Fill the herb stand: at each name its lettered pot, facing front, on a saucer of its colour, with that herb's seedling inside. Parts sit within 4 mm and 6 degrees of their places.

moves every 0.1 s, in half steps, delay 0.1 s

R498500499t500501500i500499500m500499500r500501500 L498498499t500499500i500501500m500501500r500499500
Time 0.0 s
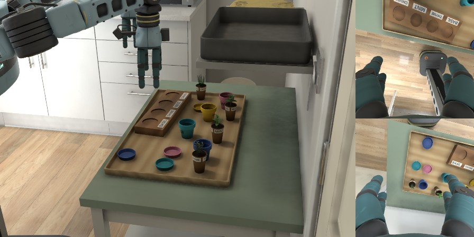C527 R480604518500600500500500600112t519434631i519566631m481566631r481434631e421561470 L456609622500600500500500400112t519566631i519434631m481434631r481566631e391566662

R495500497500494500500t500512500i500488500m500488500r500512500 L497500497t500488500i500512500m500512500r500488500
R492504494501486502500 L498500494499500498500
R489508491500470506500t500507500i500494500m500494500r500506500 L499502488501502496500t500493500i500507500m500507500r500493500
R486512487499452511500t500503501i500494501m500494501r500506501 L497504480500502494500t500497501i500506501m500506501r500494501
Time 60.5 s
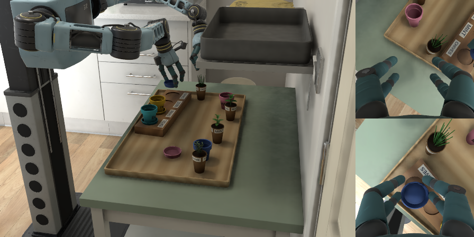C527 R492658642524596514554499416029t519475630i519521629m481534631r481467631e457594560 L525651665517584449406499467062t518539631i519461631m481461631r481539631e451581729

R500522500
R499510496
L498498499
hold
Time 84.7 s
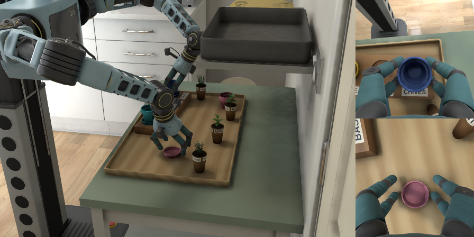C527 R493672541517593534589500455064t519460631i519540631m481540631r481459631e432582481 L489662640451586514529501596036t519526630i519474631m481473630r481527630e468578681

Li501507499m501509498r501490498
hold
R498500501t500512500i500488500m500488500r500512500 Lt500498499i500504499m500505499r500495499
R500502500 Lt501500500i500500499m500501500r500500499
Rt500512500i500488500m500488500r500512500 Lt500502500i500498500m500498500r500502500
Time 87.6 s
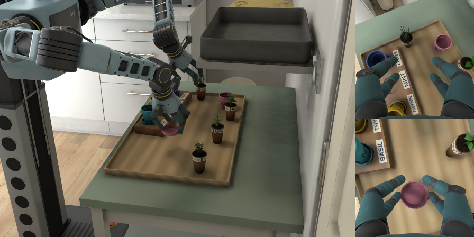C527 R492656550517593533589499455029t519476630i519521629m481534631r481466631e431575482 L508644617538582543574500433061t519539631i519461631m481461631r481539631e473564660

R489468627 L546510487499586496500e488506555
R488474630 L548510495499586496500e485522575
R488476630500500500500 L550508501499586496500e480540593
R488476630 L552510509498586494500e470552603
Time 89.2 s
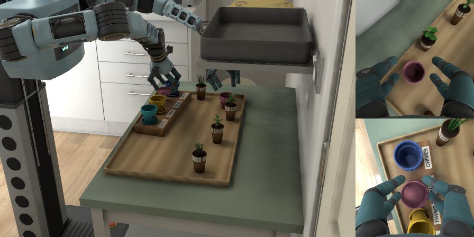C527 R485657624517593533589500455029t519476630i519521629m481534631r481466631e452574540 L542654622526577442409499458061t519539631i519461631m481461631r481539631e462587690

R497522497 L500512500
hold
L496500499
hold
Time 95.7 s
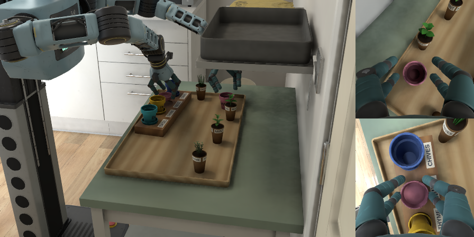C527 R485661624517593533589500455029t519476630i519521629m481534631r481466631e452577541 L542656622521576439406500467061t519539631i519461631m481461631r481539631e464591687

R496524495 L496548499
R499520496e501522496 L498550499
Re502520499 L498542499
R498504499 L498530499
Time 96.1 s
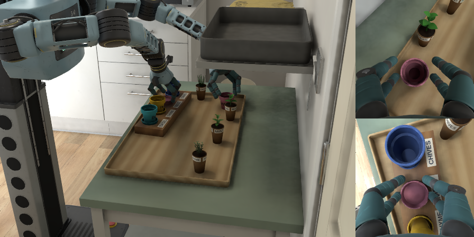C527 R485665623517593533589500455029t519476630i519521629m481534631r481466631e452579541 L542664622521576439405500467061t519539631i519461631m481461631r481539631e464594685

hold
L498504499
hold
hold
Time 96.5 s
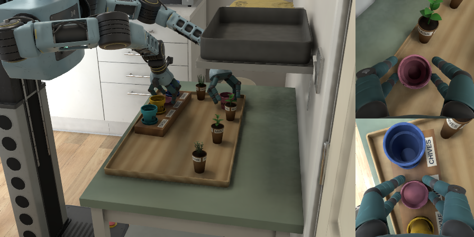C527 R485666623517593533589500455029t519476630i519521629m481534631r481466631e453580540 L542668622521576439405500467061t519539631i519461631m481461631r481539631e465597684

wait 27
R498500499t500499500i500501500m500487498r500513498 L498500499t500492500i500508500m500508500r500492500
R498502499t500494500i500507501m500493499r500507499 L498502499t500488500i500512500m500512500r500488500
Rt500487501i500516502m500503500r500497500 Lt500488500m500512500r500488500
Rt500484501i500519502m500508500r500492500 Li500508500
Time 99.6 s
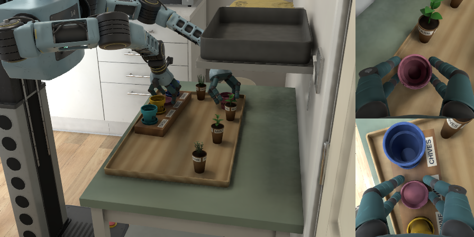C527 R485666623517593533589500455035t519473630i519524629m481534631r481466631e453580541 L542669622521576439406500467046t519530631i519468632m481469632r481531631e465597684

R498492499i500515501m500509500r500492500 Lt500499499i500504499m500503499r500497499
R497480497i500509500 Lt500496498i500509497m500506497r500494498
R498462486504504499500m500503500r500497500 Lt500495498i500510497m500508497r500493498
R501450475507510496500t500499500r500499500 L496496499t500493498i500510497m500508498r500492498
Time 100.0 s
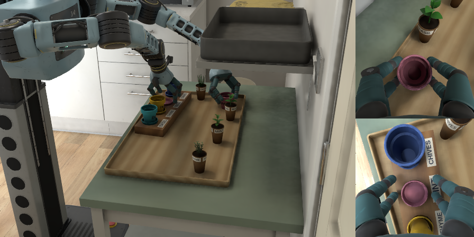C527 R485664623517593533589500455066t519459631i519541631m481542631r481458631e453580540 L542669622521576439406500467041t519529630i519471631m481473631r481527630e465597684

R504450460517526487500 L496490499i500510498
R503456451526542481500e490436449 L496480499t500494499
R499462444532554475500e490454439 L487462499500502500500m500508498r500492498
R498464440533560470500e494498425 L478446502
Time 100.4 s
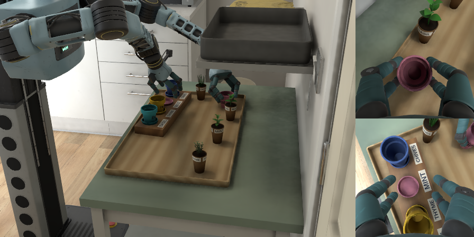C527 R487656616531587539580498440067t519458631i519542631m481542631r481458631e452570533 L541667622521576439406500467039t519527630i519472630m481473630r481526630e465596685

R498466440534562464500e499534426 L456434506500508500500
R503464441532564458500 L437428511500514500500
R505464443527564455500 L421428515500520500500
R506466445523562454500 L417430516500520500500
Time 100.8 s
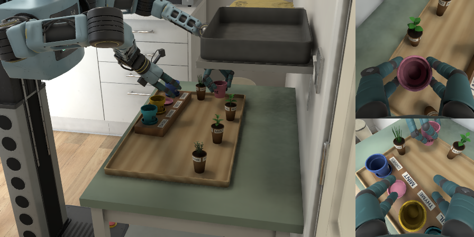C527 R488650606563569537552499414067t519458631i519542631m481542631r481458631e451572520 L534656623518576438404500472039t519527630i519472630m481473630r481526630e460591691

R505470449515556457500 L423440515500518500500
R503476458510546462500e508522529 L435452511501516502500
R503482466505534472500e506508531 L454466506501512502500
R501488475504522482500e505494526 L470478504e489488513
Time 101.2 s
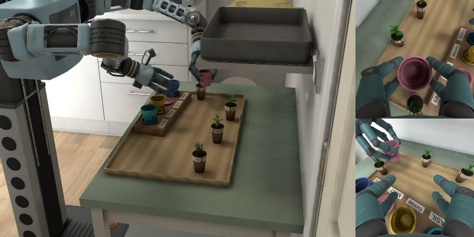C527 R490644597586547520522500403067t519458631i519542631m481542631r481458631e452580520 L521646626512576437402500482038t519527630i519472630m481473630r481526630e452586700

R502492485502514491500 L484488500
R500496492
hold
hold
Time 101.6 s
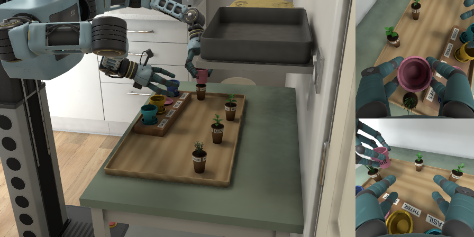C527 R490643595590542513515500401067t519458631i519542631m481542631r481458631e453579523 L518644626510576436401500484038t519527630i519473630m481473630r481526630e450585702

L498496499
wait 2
R499498490499500502500t500505500i500495500m500495500r500505500 L495502495500494500500
R504498478499500504500 L494506491500486500500
R511496456497502513500t500505500i500495500m500495500r500505500 L489512489500470500500
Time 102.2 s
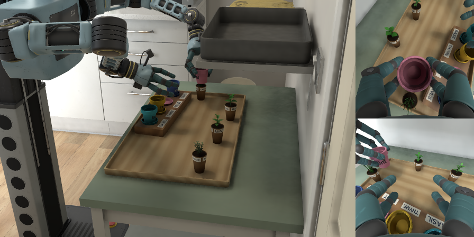C527 R490643594589543513514500401064t519460631i519540631m481541631r481459631e453579523 L518644626511576436402500482037t519527630i519473630m481473630r481526630e450585702

R517496433498502523500t500504500i500495500m500495500r500505500 L485516483500454500500
R525494408495504535500t500502500m500497500r500503500 L476522482500438500500
R529492393495506543500t500506499i500491499m500491499r500509499 L468522480500426500500
R534490381496508547500t500502500i500497500m500497500r500503500 L460518482500418500500
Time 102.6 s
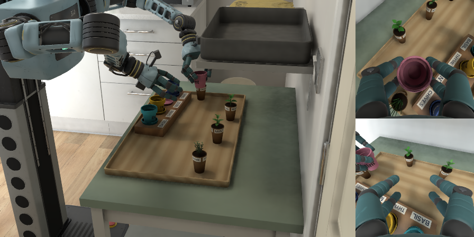C527 R494643581582557510513499401054t519465631i519535631m481536631r481464631e450574512 L516648623529577443411500454037t519527630i519473630m481473630r481526630e446585704

R535488378497508551500t500506499i500493499m500492499r500508499 L455514485500414500500
R537490378497506551500t500498500i500503500m500502500r500498500e444452430 L455510487498412499500
R537490378497506551500 L458508491498412499500
R535490378498506546500t500497501i500504501 L459504493499410496500
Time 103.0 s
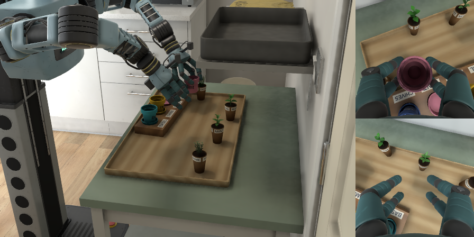C527 R501642560561579505509499400047t519468630i519531630m481531631r481469631e440566495 L509651621553577465445499416037t519526630i519473630m481473630r481526630e444586705

R535490377500506539500 L457506495499410498500e570514444
R533492377500504525500 L457504495499410498500
R532494375499502513500 L457506495499412498500
R531500378 L458506497502412499500
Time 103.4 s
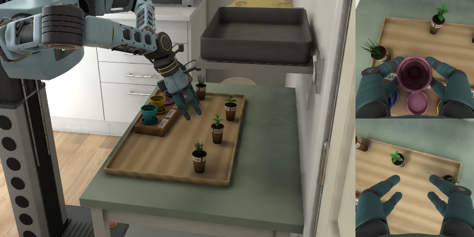C527 R508640538543590503506500400052t519466631i519534631m481534631r481466631e433564487 L501652621564577497497498400037t519526630i519473630m481473630r481526630e455589697

R530504382 L456508497502410501500
R527514400 L456508497502410501500e562518392
R520522420 L456508497502410501500e556496392
R512526451 L458506499502412501500e545482399
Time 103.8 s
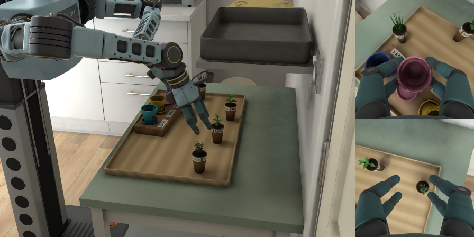C527 R514642518542591503506500400052t519466631i519534631m481534631r481466631e428568481 L494654621556577530549498413037t519526630i519473630m481473630r481526630e467594681

R503524474 L459506501502414501500e534476412
R500514494 L463504502502424501500e524474427
R498506501 L469504502502434501500e516474446
L476502502501452502500e510476460
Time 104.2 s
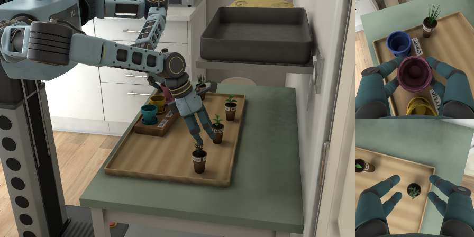C527 R516646513542591502506500400052t519466631i519534631m481534631r481466631e428570479 L486655621535577553584499446037t519526630i519473630m481473630r481526630e474591665

L482502501501468502500e506486476
L488500501501484502500e503494487
Le501500496
hold
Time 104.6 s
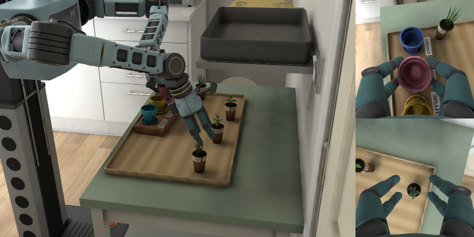C527 R516646513542591502506500400052t519466631i519534631m481534631r481466631e428570479 L483656621524577559593500463037t519526630i519473630m481474630r481526630e476588660

hold
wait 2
R497498505 L501500502
L501500504
hold
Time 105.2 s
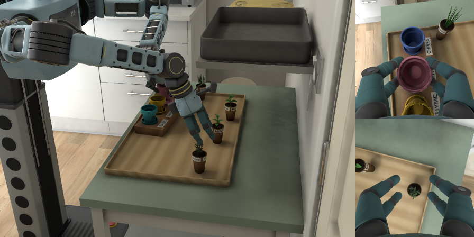C527 R516646514542591502506500400052t519466631i519534631m481534631r481466631e428570479 L484656621524577559593500463037t519526630i519473630m481474630r481526630e476588660

L499500502
hold
hold
R499514502 L499510502498500501500e501494496
R501528502 L499520502496500501500e501494496
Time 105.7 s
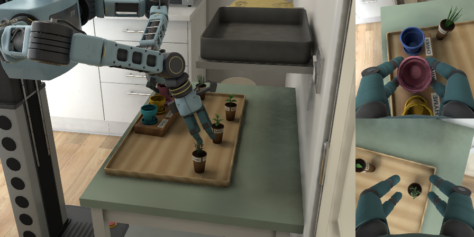C527 R516646514542591502506500400052t519466631i519534631m481534631r481466631e428570480 L484656621524577559593500463037t519526630i519473630m481474630r481526630e476588660

R501544502 L499526502e501498496
R500550500 L499526502e501498489
R498552501 L499524502e502494485
R496546501 L498520501e502494485
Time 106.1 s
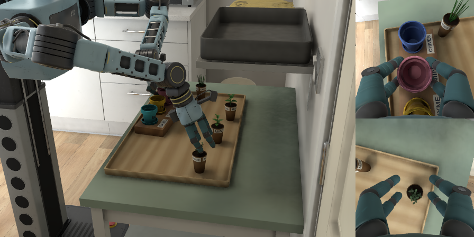C527 R516654514542591502506500400052t519466631i519534631m481534631r481466631e430573481 L484661622523578558593500463037t519526630i519473630m481474630r481526630e476587660

R496536501 L498512501
R498522501
R499512502
R501504502
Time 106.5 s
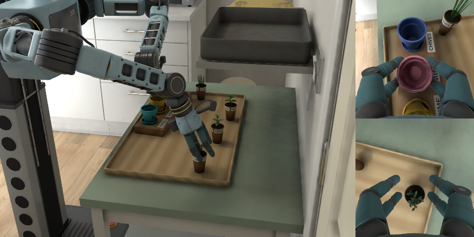C527 R516660514542591502506500400052t519466631i519534631m481534631r481466631e431576481 L484662621523578558593500463037t519526630i519473630m481474630r481526630e476586658

hold
hold
hold
R499500502t500512500i500488500m500488500r500512500 Lt500498499i500504499m500504499r500496499
R499502502 Lt500501500i500499500m500499500r500499500
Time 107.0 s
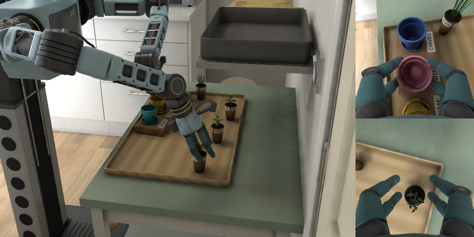C527 R516661514542591502506500400051t519466631i519534631m481534631r481466631e431576482 L484663621523578558593500463037t519526630i519473630m481474630r481526630e476586658

Rt500512500i500488500m500488500r500512500 Lt500502500i500498500m500498500r500502500
Rt500500499i500498499m500498499r500502499 Lt500504500i500496500m500496500r500504500
Rt500501499i500496498m500493498r500507498 Lt500509500i500491500m500491500r500510500
L498498501t500509501i500491501m500491501r500510501
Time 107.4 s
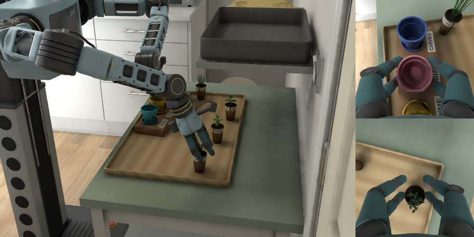C527 R516661514542591502506500400030t519477631i519523631m481528631r481473631e432576482 L484663622523578558593500463043t519530630i519470630m481471630r481529630e476586658

L498490501r500507501
R498498501 L498478501i500497500
R498488501e502500501 L499456502i500499500e499460502
R498476501e495498497 L501434504498500501500e498442509
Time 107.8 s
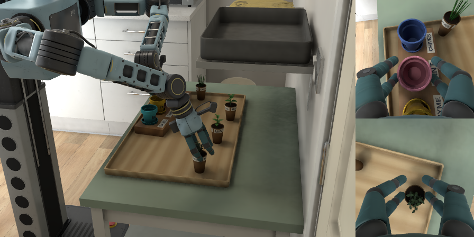C527 R516661514542591502506500400026t519478630i519520630m481527631r481473631e432576482 L484661622523578558593500463058t519537631i519463631m481463631r481537631e476585658

R497454505 L514418513496502501500e491424519
R492434510 L527412524495502504500e483420536
R486422531 L552422540495504504500
R478422556 L572438553495504504500
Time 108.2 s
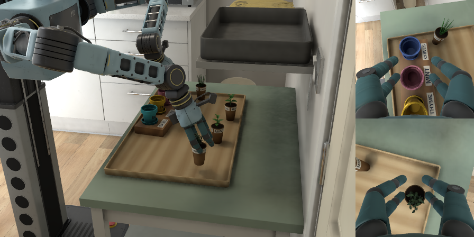C527 R515653515543590502506500400026t519478630i519520629m481527631r481473631e430574480 L487647624523580556592500462059t519538631i519463631m481463631r481537631e475573662

R469436585 L590462565494504502500
R462452604 L600480572492504502500
R457466617 L603494574492506502500
R454476620e532470541 L600502570494506502500
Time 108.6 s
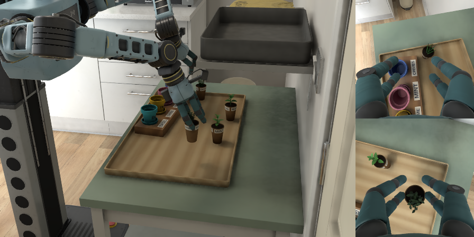C527 R510642529543590502506499400026t519478630i519520629m481527631r481473631e429568482 L503640635522583551591500460059t519538631i519463631m481463631r481537631e469568674

R454480620e539472552 L585514560496506501500
R454482620e540474555 L567524548496504501500
R452482621e541480561 L541528530
R452482621e541482566 L521526515498502499500
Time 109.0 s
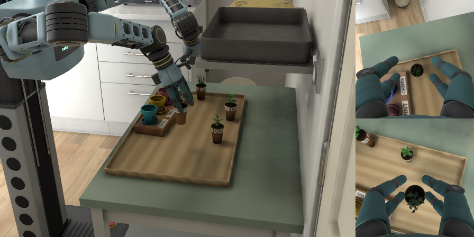C527 R502638551543590502506499400026t519478630i519520629m481527631r481473631e435563490 L518643646522585548590501457059t519538631i519463631m481463631r481537631e467570681

R452482621e541484574
R453482618e538484579 L498508501
R451482619
R453482618
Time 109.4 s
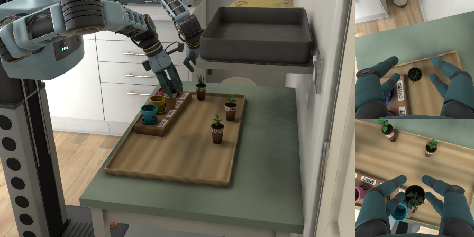C527 R493635573543590502506499400026t519478630i519520629m481527631r481473631e442559503 L519646647523585547590500456059t519538631i519463631m481463631r481537631e467572681

R453486618
R456492613
R460502598
R469512577
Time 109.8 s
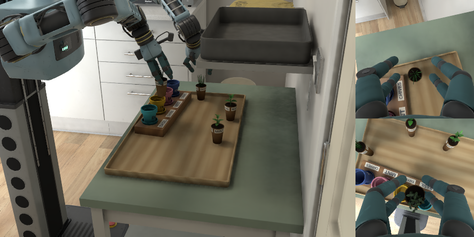C527 R485633593542591501506499400026t519478630i519520629m481527631r481473631e447557520 L519646647523585547590500456059t519538631i519463631m481463631r481537631e467572681

R478520548
R487522522
R493516506
hold
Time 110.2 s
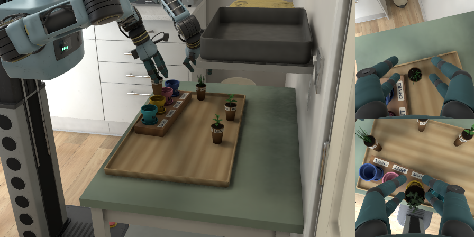C527 R481637602542591502506499400026t519478630i519520629m481527631r481473631e449559529 L519646647523585547590500456059t519538631i519463631m481463631r481537631e467572681

hold
hold
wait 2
R499500496 L497496497
R498500494
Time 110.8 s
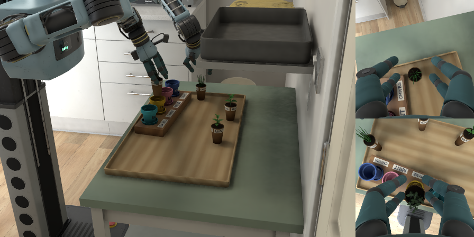C527 R481637602542591502506500400026t519478630i519520629m481527631r481473631e449560530 L519646647523585547590500456059t519538631i519463631m481463631r481537631e467572681

hold
R497498497
hold
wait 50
R496512499 L499512496t500498500i500502500m500502500r500498500
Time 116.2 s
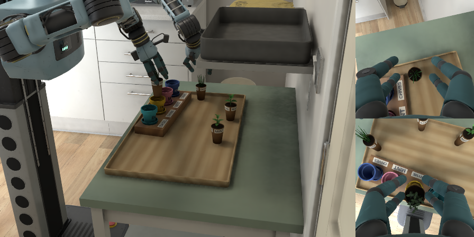C527 R481637601542591502506500400026t519478630i519520629m481527631r481473631e449560529 L519646647523585547590500456059t519538631i519463631m481463631r481537631e467572681

R496528499 L499526496t500495500i500508500m500508500r500492500
R496546499 L499544496t500498500i500503500m500503500r500497500
R498554499 L498552499t500495499i500508499m500508499r500492499
R498552499e508524514 L498550499t499500500i500499500m500499500r500501500
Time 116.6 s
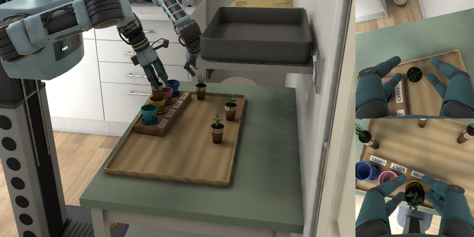C527 R481643602542591502506499400026t519478630i519520629m481527631r481473631e450562530 L519651647523585547590500457051t519534631i519467631m481467631r481533631e468573680

R498546499e506518513 L498544499
R498534499 L497532497
R498524499 L497522497
L498512499
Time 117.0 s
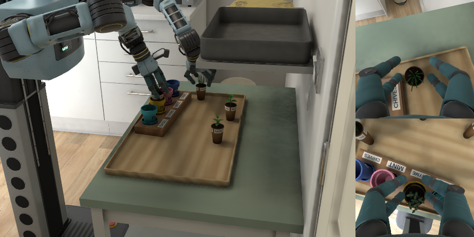C527 R481651602542591502506499400026t519478630i519520629m481527631r481473631e451565533 L519659646523585547590500457051t518534631i519467631m481467631r481533631e469577678

R498504499
R498500499
hold
hold
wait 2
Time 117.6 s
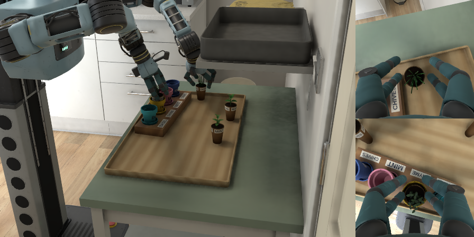C527 R481652602542591502506500400026t519478630i519520629m481527631r481473631e451566533 L519660647523585547590500456052t518534631i519466631m481467631r481533631e470578678

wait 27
R498500499 L498500499t500498500i500502500m500502500r500498500
R498502499t500498500i500502500m500495499r500505499 L498502499t500488500i500512500m500512500r500488500
Rt500493500i500507501m500501500r500499500
Rt500489500i500512501m500505500r500494500 Lt500488500i500512500m500512500r500488500
Rt500490500i500512501m500506500r500493500 Lt500500499i500502499m500504499r500497499
R498498499t500494501m500506500r500494500 Lt500501499i500503498m500507498r500493498
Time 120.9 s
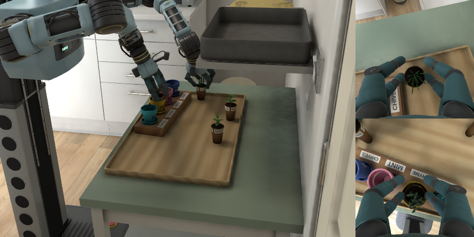C527 R481653602542591502506500400037t519472630i519525630m481529631r481471631e451567533 L519661646523585547590500456030t518523631i519477631m481473632r481527632e470578678

R498490499m500504500
R499480498m500502500r500499500 L498498499
R514468496 L498490499
R534460495501498496500 L498478499
